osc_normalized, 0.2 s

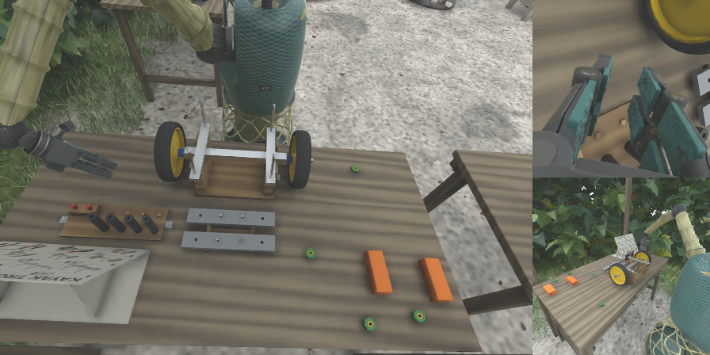R 652 -525 136, -15 56 -81, 61 70 37, 27. Base. Camera 1142 -130 768, -57 11 -82, 9 99 8

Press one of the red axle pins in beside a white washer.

[0.129, -0.130, 0.024, -0.312, -0.252, 0.234, 0.52, 0.000, 0.000, 0.000]
